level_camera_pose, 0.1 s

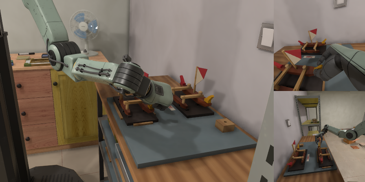R 68 350 794, -15 72 68, 98 2 19, 7, tips 23 37 148, 23 73 150, 8 53 77, -14 51 69. Camera 1293, 1 36 93, 100 -3 0
R517588448485572568598502519007t500500500i500500500m500500500r500500500

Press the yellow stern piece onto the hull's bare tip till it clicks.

R518582445485572568598502519011t498498501i498505500m500499507r500497508
